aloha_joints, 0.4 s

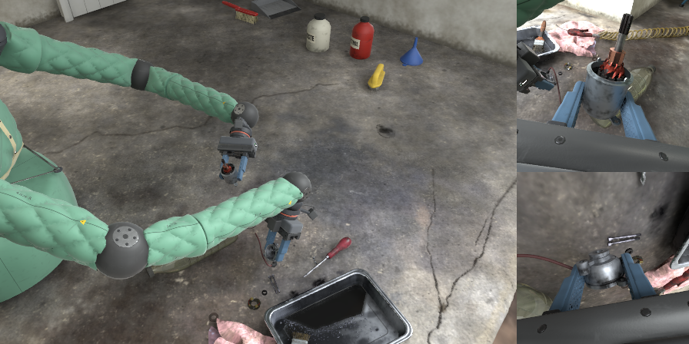R joints 68 14 -84 55 66 -106 11, 894 -119 72, -29 -37 -88, 54 -82 17, 47. L joints 48 38 -56 91 -62 66 -81, 771 57 217, -20 -89 -42, -95 27 -12, 45. Torso joints 27. Camera 865 -909 1093, -1 75 -67, 100 -1 -2
[0.838, 0.659, -0.981, 1.581, -1.079, 1.152, -1.409, 0.41, 1.182, 0.249, -1.461, 0.967, 1.160, -1.842, 0.184, 0.43, 0.027]

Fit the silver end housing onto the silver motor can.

[0.848, 0.614, -0.973, 1.465, -0.992, 1.241, -1.399, 0.32, 1.159, 0.330, -1.337, 1.107, 1.187, -1.664, 0.194, 0.34, 0.027]
